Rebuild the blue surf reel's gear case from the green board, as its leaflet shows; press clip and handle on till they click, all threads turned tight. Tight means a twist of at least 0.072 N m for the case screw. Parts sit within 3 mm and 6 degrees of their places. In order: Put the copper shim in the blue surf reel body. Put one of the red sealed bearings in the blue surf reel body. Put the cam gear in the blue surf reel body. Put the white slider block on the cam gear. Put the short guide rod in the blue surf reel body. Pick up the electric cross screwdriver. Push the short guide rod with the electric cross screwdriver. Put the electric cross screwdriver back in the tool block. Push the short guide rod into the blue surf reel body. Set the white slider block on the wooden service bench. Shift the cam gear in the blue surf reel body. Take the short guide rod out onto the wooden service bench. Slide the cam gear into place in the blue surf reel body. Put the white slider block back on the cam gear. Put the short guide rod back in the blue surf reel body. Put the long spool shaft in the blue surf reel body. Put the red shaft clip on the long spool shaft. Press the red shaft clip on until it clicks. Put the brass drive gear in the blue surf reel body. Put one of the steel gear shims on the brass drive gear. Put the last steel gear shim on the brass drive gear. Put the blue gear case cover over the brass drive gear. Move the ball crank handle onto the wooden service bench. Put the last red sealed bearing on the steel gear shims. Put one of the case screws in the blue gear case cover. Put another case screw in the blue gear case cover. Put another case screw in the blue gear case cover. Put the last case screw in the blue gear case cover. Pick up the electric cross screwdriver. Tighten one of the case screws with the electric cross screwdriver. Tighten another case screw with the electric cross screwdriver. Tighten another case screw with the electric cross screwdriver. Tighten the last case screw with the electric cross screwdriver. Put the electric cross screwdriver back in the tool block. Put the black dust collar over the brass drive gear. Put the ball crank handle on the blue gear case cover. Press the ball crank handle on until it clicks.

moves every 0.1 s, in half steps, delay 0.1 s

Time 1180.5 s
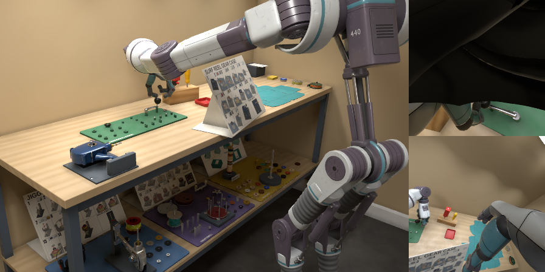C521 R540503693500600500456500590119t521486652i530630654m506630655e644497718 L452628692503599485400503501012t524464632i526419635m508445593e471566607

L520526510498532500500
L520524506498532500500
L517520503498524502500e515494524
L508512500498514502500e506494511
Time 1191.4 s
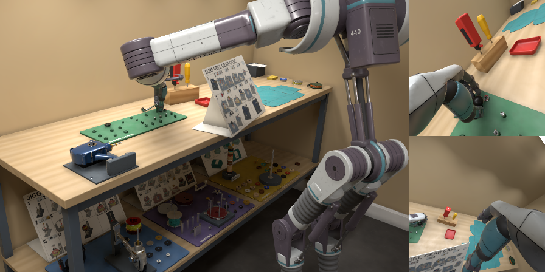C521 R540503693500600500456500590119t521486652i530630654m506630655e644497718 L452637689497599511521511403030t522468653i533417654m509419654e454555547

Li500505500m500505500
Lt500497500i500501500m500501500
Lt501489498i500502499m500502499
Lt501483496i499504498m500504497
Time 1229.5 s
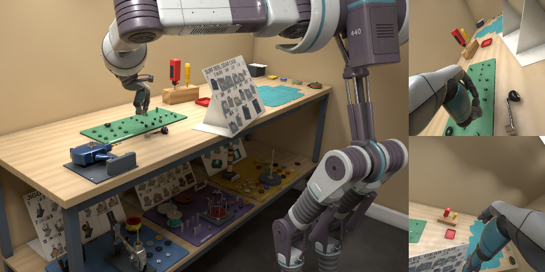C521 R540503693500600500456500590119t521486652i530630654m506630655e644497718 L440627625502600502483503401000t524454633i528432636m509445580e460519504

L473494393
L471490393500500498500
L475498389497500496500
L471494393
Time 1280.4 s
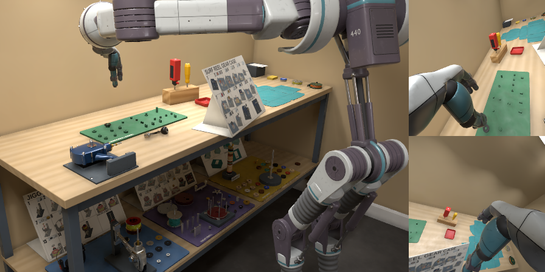C521 R540503693500600500456500590119t521486652i530630654m506630655e644497718 L415594643513599502510500401070t522487653i530397654m506397654e455524514

L537482597501486504500e484524554
L539484598501484504500
L542482604501484504500
L544486600501484504500
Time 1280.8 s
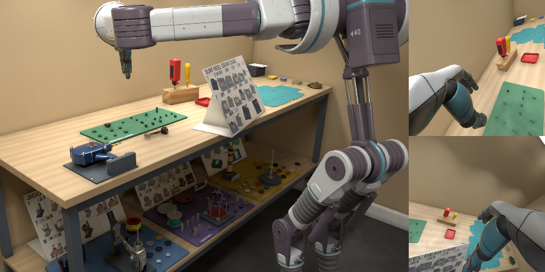C521 R540503692500600500456500590119t521486652i530630654m506630655e644497718 L423590664510599503521500402070t522487653i530397654m506397654e452530528

L541486596501484504500
L540486594499484504500
L540486594499484504500
L545486595499484504500
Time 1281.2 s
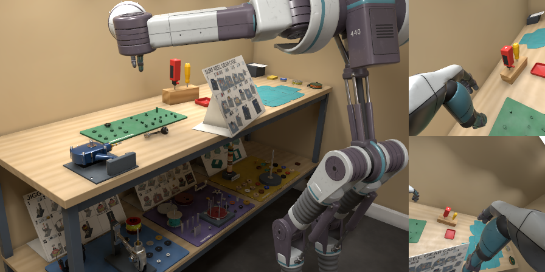C521 R540503693500600500456500590119t521486652i530630654m506630655e644497718 L431587683508600503532500405070t522487653i530397654m506397654e450535540

L547486597499484504500
L547488599499484504500e503512599
L549488596499484504500
L551486594499482504500
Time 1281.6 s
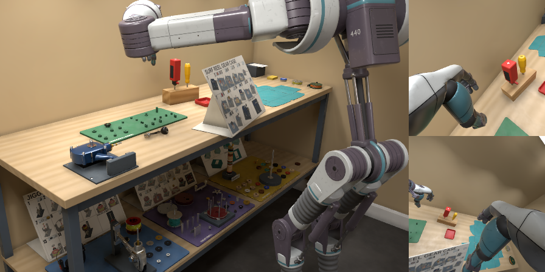C521 R540503693500600500456500590119t521486652i530630654m506630655e644497718 L440584704505600503543500410070t522487653i530397654m506397654e450540560

L552488592497482505500
L556490589497482505500
L557492583497480505500
L555496565497480505500e524500583
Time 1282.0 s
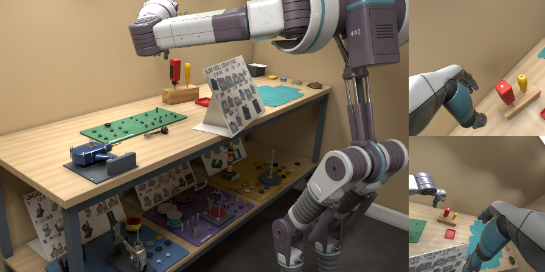C521 R540503693500600500456500590119t521486652i530630654m506630655e644497718 L452580723503600502555500417070t522487653i530397654m506397654e454542583

L549496545499482504500e520496563
L535500522498488502500
L520500506
L507504497498498500500
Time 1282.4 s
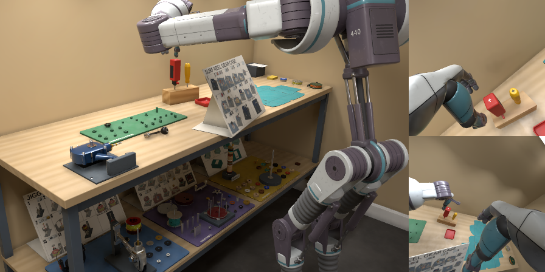C521 R540503693500600500456500590119t521486652i530630654m506630655e644497718 L461580732500600500565500424070t522487653i530397654m506397654e458542597

hold
hold
hold
hold
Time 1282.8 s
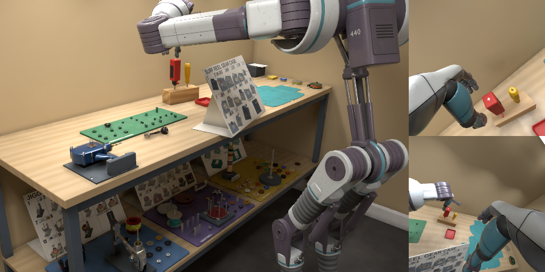C521 R540503693500600500456500590119t521486652i530630654m506630655e644497718 L461580731500600500565500424070t522487653i530397654m506397654e458542597

hold
hold
L518510519500490500500
L533524534500482502500
L530542529500488502500
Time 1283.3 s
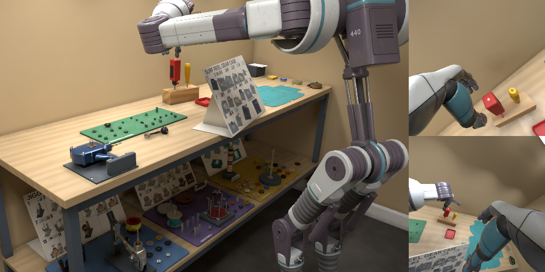C521 R540503692500600500456500590119t521486652i530630654m506630655e644497718 L462580732500600500567500426070t522487653i530397654m506397654e459543599

L511552512
L500562500e503522495
L498568498e505522495
L498564498e505524495
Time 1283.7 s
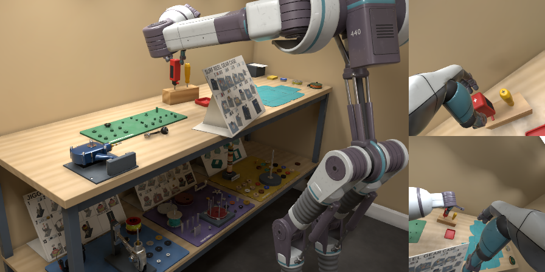C521 R540503693500600500456500590119t521486652i530630654m506630655e645497718 L466591736500600500571500430070t522487653i530397654m506397654e462547603

L502554500e505522495
L502540502
L500522502
L500512498
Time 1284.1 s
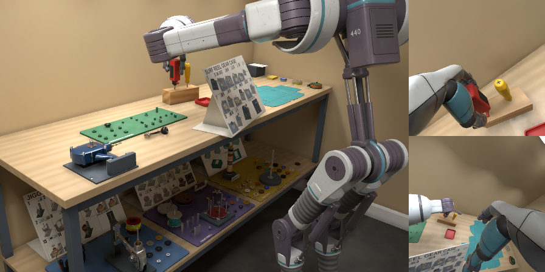C521 R540503693500600500456500590119t521486652i530630654m506630655e645497718 L466603736500600500571500430070t522487653i530397654m506397654e463552603

hold
L500498500
Lt500498500i500502500m500502500
Lt500495500i500505500m500505500
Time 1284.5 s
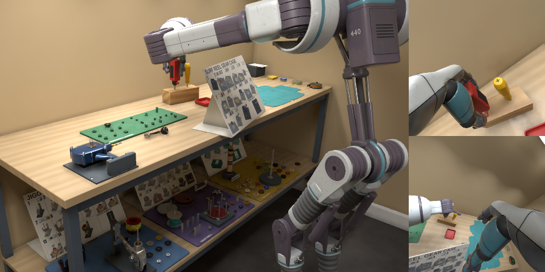C521 R540503693500600500456500590119t521486652i530630654m506630655e645497718 L466604736500600500571501430070t522487653i530397654m506397654e463553602

Li500505500
Lt500495500i500505500m500505500
Lt500496500i500505500m500505500
Lt500496500i500505500m500505500
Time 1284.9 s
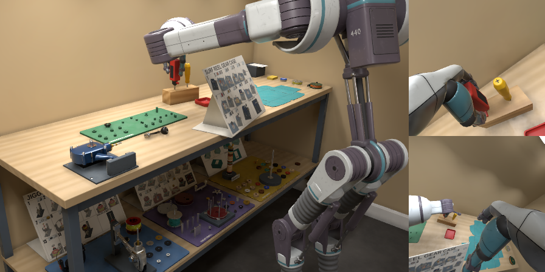C521 R540503693500600500456500590119t521486652i530630654m506630655e645497718 L466604736500600500571501430059t522482653i530403654m506403654e463553602

Lt500496500i500505500m500505500
Lt500496500i500504500m500505500
Lt499496500i500504500m500505500
Lt499496500i500504500m500505500
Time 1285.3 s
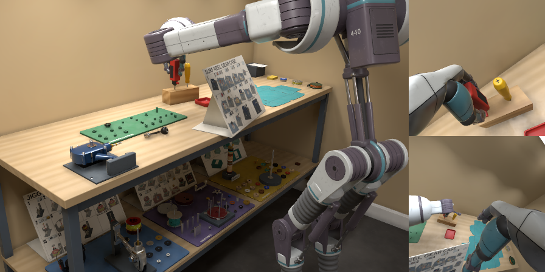C521 R540503693500600500456500590119t521486652i530630654m506630655e645497718 L466604736500600500571501430048t522477653i530409654m506409654e463553602

Lt500496500i500504500m500505500
Lt500496500i500504500m500499500
Lt500496500i500504500m500499500
Lt500501500i500504500m500498500
Lt501489498i500506499m500505499
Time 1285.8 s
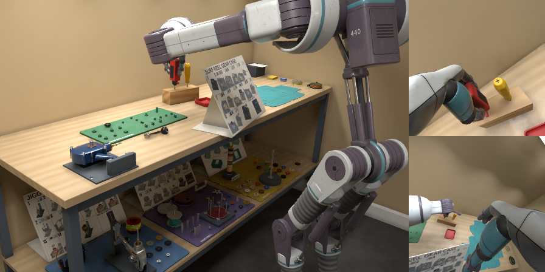C521 R540503693500600500456500590119t521486652i530630654m506630655e645497718 L466604736500600500571501430041t521473653i529413655m506411654e463553602

Lt502476494i500514496m500510497
Lt503465489i500521493m500513496
L500496500t503467490
L500490500t503466490i500522494m500512497
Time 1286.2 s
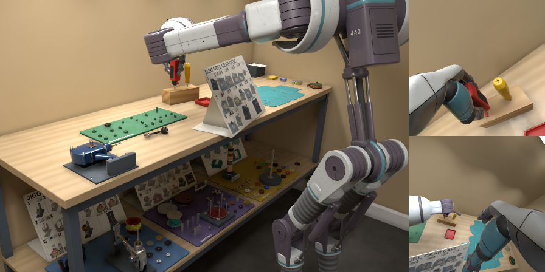C521 R540503693500600500456500590119t521486652i530630654m506630655e645497718 L466604736500600500571501430036t521471653i530415654m506413654e463553602

L500476500
L500460500
L500440500
L502422500e493466505
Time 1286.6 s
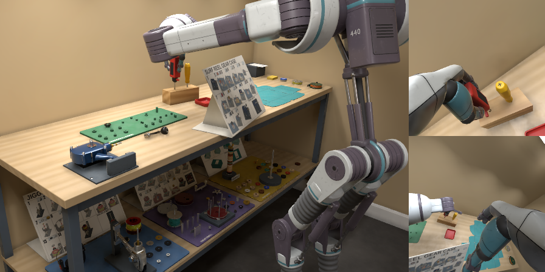C521 R540503693500600500456500590119t521486652i530630654m506630655e645497718 L466599736500600500571501429036t521471653i530415655m505414655e463551603

L502410500e491458508
L500410500e494460509
L500436498e497474507
L500462500e499484504
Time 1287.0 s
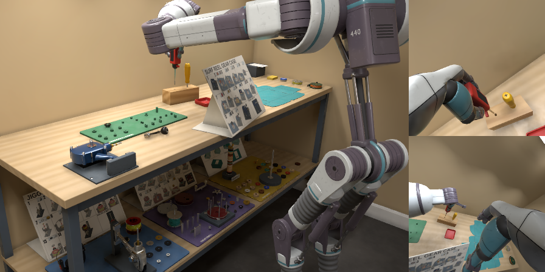C521 R540503693500600500456500590119t521486652i530630654m506630655e644497718 L466581736499600501571501429036t521471653i530415655m505414655e461544604

L500486500
L500494500
hold
hold
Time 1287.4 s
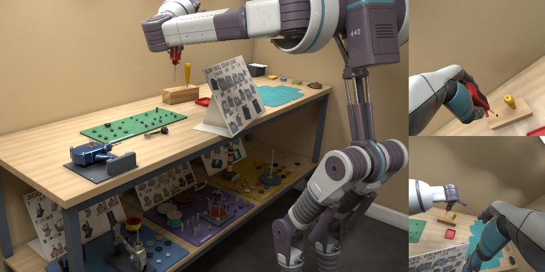C521 R540503693500600500456500590119t521486652i530630654m506630655e645497718 L466578736500600500571501430036t521471653i530415655m505414655e461542604

hold
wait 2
L498498492500506500500
L497496482500512500500
L490494461500516500500
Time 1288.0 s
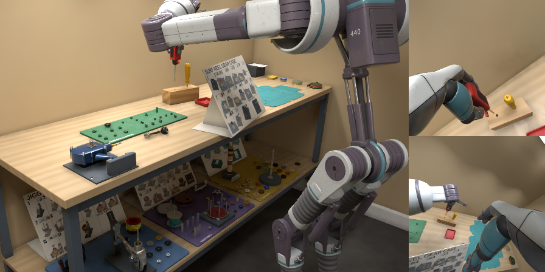C521 R540503693500600500456500590119t521486652i530630654m506630655e645497718 L466578736499600500570500428036t521471653i530415655m505414655e461542604

L487496441500518500500
L481498422500522498500
L478496408502524498500
L474496399502524498500e468486384
